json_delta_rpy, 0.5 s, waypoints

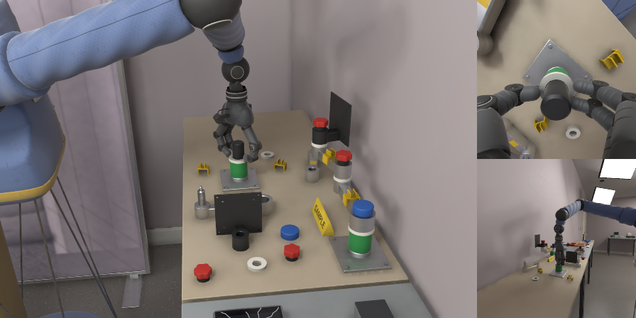R 680 -61 77, 0 -2 -100, -50 87 -2, 46, tips 0 -36 159, 15 34 161, -15 32 160. Base. Camera 447 -1354 712, 16 88 -44, 98 -19 -3

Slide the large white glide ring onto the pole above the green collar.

{"arm": {"position": {"x": -2.1, "y": -5.7, "z": 34.8}, "rotation": {"roll": 0.1, "pitch": 0.1, "yaw": 0.5}, "grip": 0.35, "thumb": {"thumb_x": 0.0, "thumb_y": -2.5, "thumb_z": 2.7}, "index": {"index_x": 0.0, "index_y": 3.0, "index_z": 5.0}, "middle": {"middle_x": 0.0, "middle_y": 5.1, "middle_z": 4.4}}}
